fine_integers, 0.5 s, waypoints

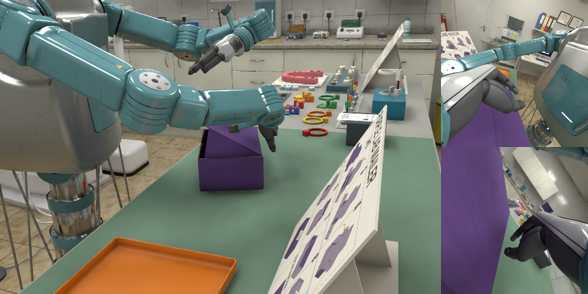R 558 11 916, 18 33 -93, 5 94 34, 10, tips 15 29 124, 15 64 126, 6 44 74. L 364 10 1119, -85 -2 -52, -3 100 0, 10, tips 16 -29 125, 16 -65 125, 6 -43 74. Base. Camera 468 -1057 1300, -4 94 -34, 100 3 -5
55826,1096,91633,1165,29222,5069,974,1468,2936,12406,1547,6449,12556,639,4372,7439,36408,1023,111905,268,-21228,145,998,1562,-2892,12501,1566,-6455,12527,605,-4325,7391,0,0,0

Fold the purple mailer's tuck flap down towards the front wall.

53330,1571,91626,829,29266,5105,908,1489,2971,12417,1539,6429,12555,635,4386,7444,32997,1074,106685,262,-21239,162,1006,1554,-2922,12494,1555,-6432,12521,582,-4263,7338,9,15,3
